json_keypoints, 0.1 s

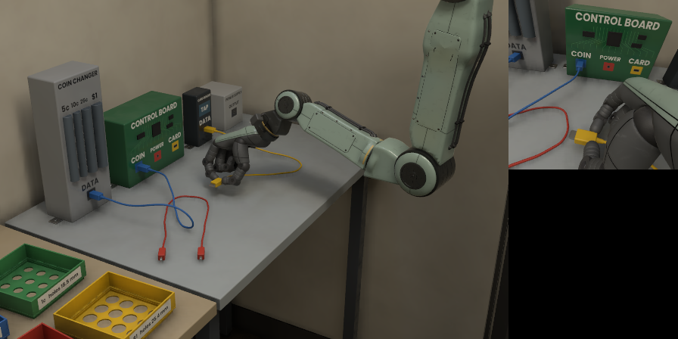R 587 -81 27, 20 43 -88, 90 -43 0, 4, tips 22 38 128, 25 69 131, 8 53 78, -14 50 70. Camera 46 1352 782, 27 -86 -42, -95 -30 0
{"arm": {"points": [562.5, -132.8, 132.6, 575.8, -76.1, 27.0, 597.4, -86.4, 26.9], "thumb": [22.5, 37.9, 128.5], "index": [25.4, 69.2, 131.5], "middle": [8.4, 52.6, 78.0], "ring": [-13.6, 49.8, 69.5]}}

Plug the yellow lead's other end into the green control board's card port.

{"arm": {"points": [566.0, -143.6, 142.8, 593.4, -93.5, 36.8, 609.0, -106.0, 36.8], "thumb": [24.5, 50.9, 122.5], "index": [27.4, 55.2, 122.5], "middle": [8.4, 53.6, 75.6], "ring": [-13.6, 50.3, 68.3]}}
